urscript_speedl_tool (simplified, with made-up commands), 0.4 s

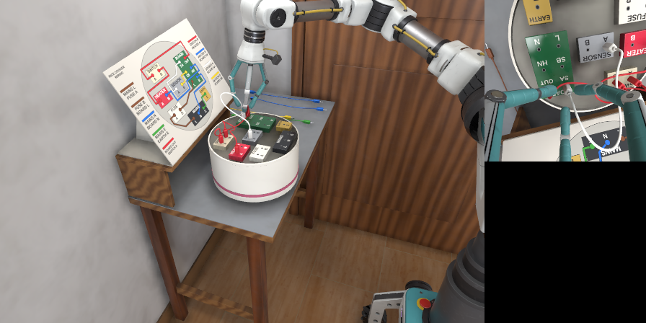R -31 594 1045, -18 98 -7, -87 -19 -45, 30, tips 0 -21 200, 18 11 199, -19 11 200. Base. Camera 1553, -4 61 79, 100 7 0

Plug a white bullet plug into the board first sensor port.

speedl(in_tool([0.003, 0.000, 0.006, 0.00, 0.02, -0.02]), a=5)
rq_move(220)
set_thumb([0.000, 0.006, 0.000])
set_index([-0.004, -0.002, 0.000])
set_middle([0.004, -0.003, -0.001])
set_base([0.000, 0.000, 0.000])
